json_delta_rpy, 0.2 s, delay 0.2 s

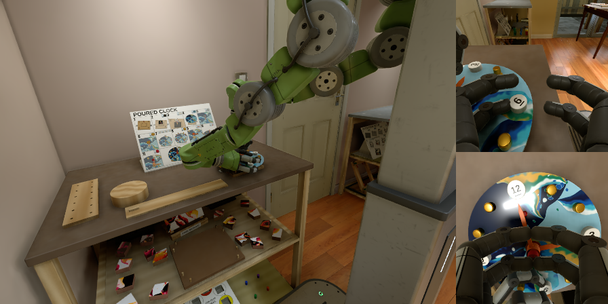R 481 81 907, 9 0 -100, -27 -96 -3, 0, tips 18 -7 130, 18 6 130, -18 8 123, -18 -7 123. L 357 82 900, -9 -95 -30, -99 10 -1, 30, tips 18 23 131, 18 -23 131, -18 -33 133, -18 23 131. Base. Camera -230 537 1211, 81 -47 -34, -51 -86 -5

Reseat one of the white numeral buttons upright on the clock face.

{"left": {"position": {"x": 0.0, "y": -0.2, "z": 1.0}, "middle": {"middle_x": 0.0, "middle_y": 7.4, "middle_z": -4.9}}}
